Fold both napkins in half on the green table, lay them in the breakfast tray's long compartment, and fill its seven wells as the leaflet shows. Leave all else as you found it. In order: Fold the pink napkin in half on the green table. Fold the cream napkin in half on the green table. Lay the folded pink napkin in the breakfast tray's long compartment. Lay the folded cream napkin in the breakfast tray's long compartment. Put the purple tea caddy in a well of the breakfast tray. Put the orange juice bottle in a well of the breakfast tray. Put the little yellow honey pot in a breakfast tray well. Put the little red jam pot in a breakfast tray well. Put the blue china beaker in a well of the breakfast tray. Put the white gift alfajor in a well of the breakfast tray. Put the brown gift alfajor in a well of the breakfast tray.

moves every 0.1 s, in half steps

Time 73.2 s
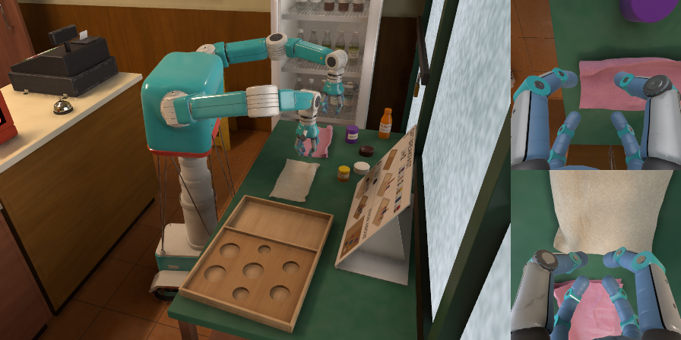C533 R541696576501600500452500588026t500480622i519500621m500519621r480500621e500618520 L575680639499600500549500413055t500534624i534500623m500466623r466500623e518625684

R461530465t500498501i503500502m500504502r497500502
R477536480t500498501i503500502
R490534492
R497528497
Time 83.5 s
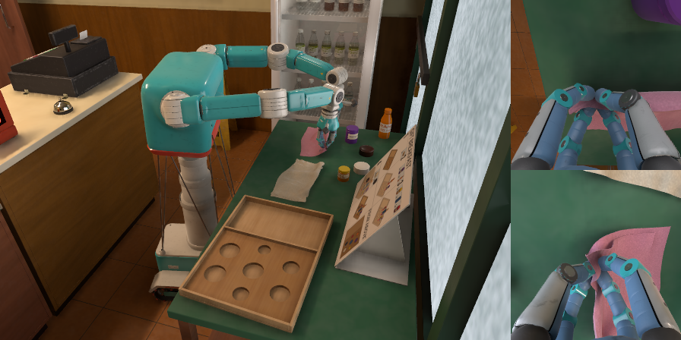C533 R562698595496600501450497587000t500495624i511500624m500508622r489500623e509632549 L574697638496600501550503413000t500508623i511500624m500494624r490500624e518635681

R496486501497502494500 L500486500500502494500
R494470503498504491500 L500470500499504490500
R493444501499508493500 L501446499499508493500
R490426504500510497500e491452490 L506426497499510499500
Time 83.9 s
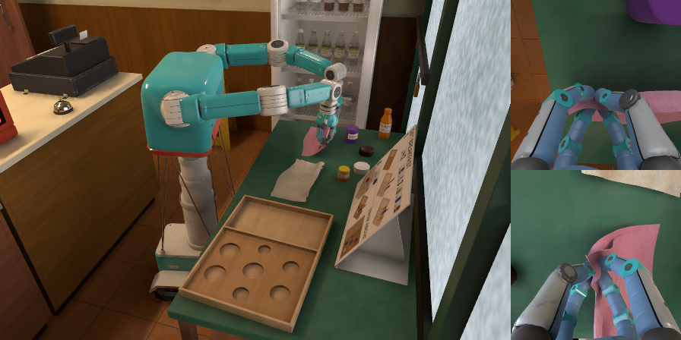C533 R562692595500600500453500588000t500495624i511500624m500508622r489500623e508627547 L575691638500600501547501412000t500508623i511500624m500494624r490500624e518631683

R489410502500512500500e490444498 L507408496500512500500
R486402505500514500500 L504402496500514500500
R474410513500518500500 L499410501500518500500
R463426522500520500500 L494426505500520500500
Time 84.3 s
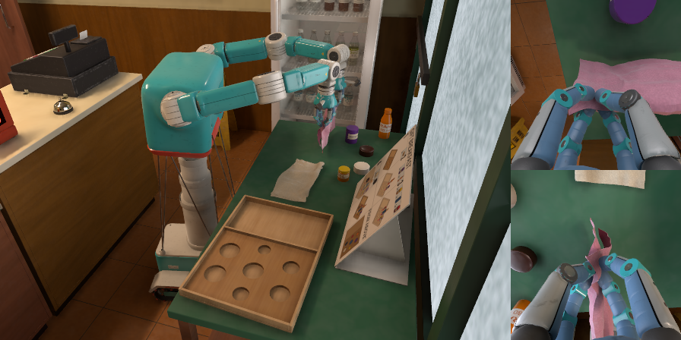C533 R559673597500600500463500593000t500495624i511500624m500508622r489500623e506616546 L576672638500600501538501407000t500508623i511500624m500494624r490500624e517622680

R459452526500526500500 L497452508500526500500
R459472526500530500500 L500474503499530501500
R459486526500532500500 L500484497500532500500
R458488528500532500500e491476502 L499488499500532500500
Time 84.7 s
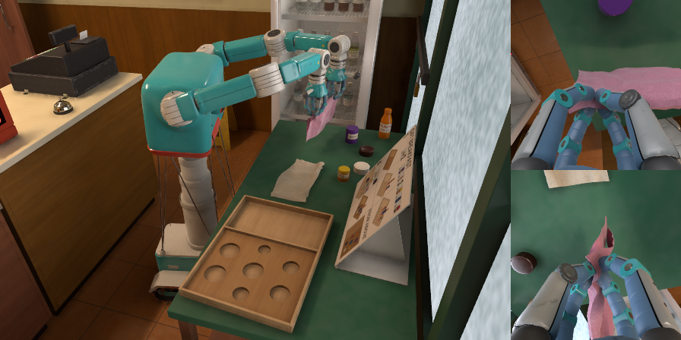C533 R550666602500600500483500599000t500495624i511500624m500508622r489500623e504610546 L576665638500600500517500401000t500508623i511500624m500494624r490500624e516619679

R456490532500534500500e490476504 L494490503500532500500
R456492535501534499500e493480507 L491494502500532500500
R456496537500532500500e492482512 L489496499500534500500
R457496539500532500500 L487496498500534500500
